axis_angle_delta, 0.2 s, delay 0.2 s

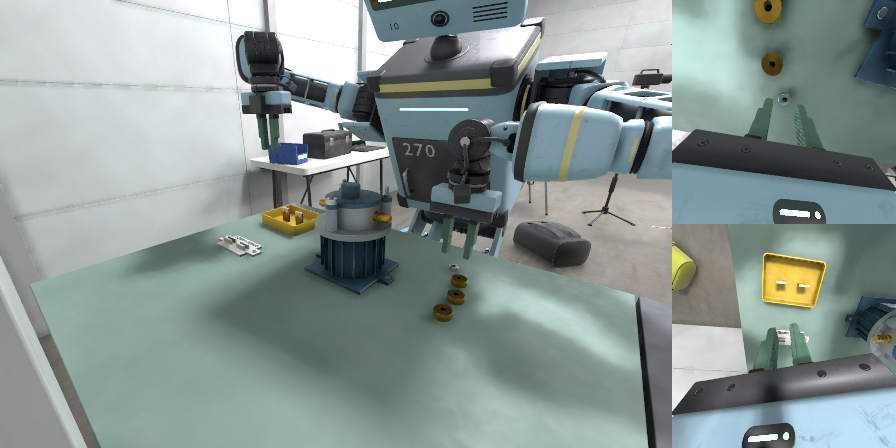R 429 -297 221, -1 0 -100, -30 95 0, 18. L 351 161 47, 0 -1 -100, 0 -100 1, 31. Base. Camera 915 335 311, -71 -61 -36, -65 76 -1

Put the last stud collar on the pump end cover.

right position: 0.0 0.0 0.0
left position: 0.1 0.0 -0.7
base: 0.0 0.0 0.0
